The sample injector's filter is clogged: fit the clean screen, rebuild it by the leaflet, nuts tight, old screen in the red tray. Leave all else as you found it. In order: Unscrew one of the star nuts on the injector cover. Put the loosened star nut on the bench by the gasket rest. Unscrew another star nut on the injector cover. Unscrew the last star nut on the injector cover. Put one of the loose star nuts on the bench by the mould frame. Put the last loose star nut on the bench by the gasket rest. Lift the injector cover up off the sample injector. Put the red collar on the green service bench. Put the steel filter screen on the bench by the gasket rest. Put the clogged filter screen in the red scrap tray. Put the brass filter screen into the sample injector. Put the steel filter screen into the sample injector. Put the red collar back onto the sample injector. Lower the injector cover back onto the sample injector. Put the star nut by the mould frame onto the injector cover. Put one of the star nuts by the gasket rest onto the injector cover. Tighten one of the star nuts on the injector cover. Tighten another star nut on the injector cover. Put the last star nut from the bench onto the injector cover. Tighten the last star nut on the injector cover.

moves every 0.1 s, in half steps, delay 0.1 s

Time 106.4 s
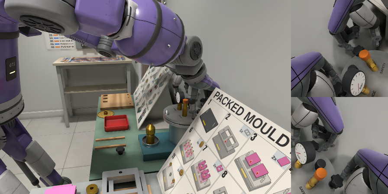C522 R540567384500600500579500561024t515522624i513578625m507544574r490540566e465493327 L536567412503599510407499536023t515479624i515425626m507457574r490460566e458526469

R466500494i502489499 L475500520509494497500i500504500
R484500491501502502500i501488499 Li500504500
Ri501491499 L499500498
Li501504500
R501496502i500499500 L500496500498500501500
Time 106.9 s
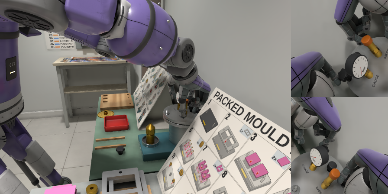C522 R534567385496600505580500560020t515522624i516569625m507544574r490540566e463491323 L532567417506598518405500531022t515479624i514427626m507457574r490460566e456527473

R501480502497500497500i499501500 L502480499494504502500
R506464500492502495500i499502500 L502466495491508503500i501504499
R523470475482508487500i499503500 L489470466481514507500
R538492447477512483500i499503500 L475492439474518510500i500501500
R530520455477512485500i499502500 L480518452474518510500i500498500
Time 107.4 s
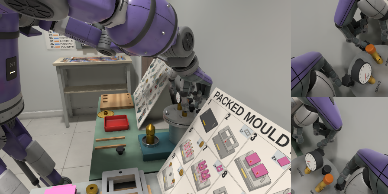C522 R536561383500600499581500558020t515522624i516569625m507544574r490540566e463486324 L532562415504599510406500535020t515479624i516431625m507457574r490460566e457525473

R512536487486508490500i500502500e507514514 L500534489481512507500
R506530523497496499500e510530520 L522528513496502501500
R506510540512486508500e507534519 L537510518511492496500
R498498541522484513500e503532508 L534498524522484490500
R482502537525486516500e498532494 L520502537528480490500i498498501
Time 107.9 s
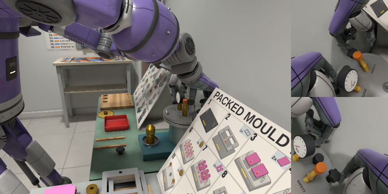C522 R541566381505599491582501557021t515522624i515572625m507544574r490540566e465490328 L533566409500600500409500542020t515479624i517430625m507457574r490460566e457528471

R464500524518494515500i502496500 L494502543524482491500
R455494506510500509500i502491500 L476496534515488494500i498504500
R467478497503504501500i502489499 L479480518504496499500i499506499
R490466491493504494500i501489499 L491464499494506502500e504482516
R522472468482508487500i500493499 L489470466483514506500i501501500
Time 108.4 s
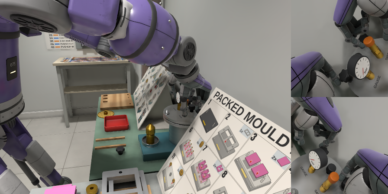C522 R534565386497600504580500560022t515522624i515574626m507544574r490540566e464491324 L532565418505599516405500531022t515479624i514427626m507457574r490460566e456527473

R540494447475512484500i499501500 L478492442474518510500
R530520459477512485500i499503500 L481520454474518512500
R510532488486508490500 L500532487481512507500
R504528522498496501500 L522528509496502501500
R508510540512486508500i500501500 L537512518509492497500
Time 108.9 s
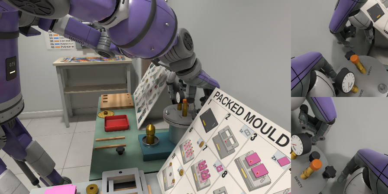C522 R540565377507599488584500554021t515522624i515571625m507544574r490540566e464487326 L529565408499600498410500543021t515479624i515428626m507457574r490460566e456528473

R500502540523482515500 L534500524522484490500
R482502537526486518500 L521500539529478487500i498497500
R464500524518494515500 L495502544524482491500
R454498508512500508500i502492500 L475500537517488494500
R464498501506502504500i502489500 L480498522509494497500i500505499
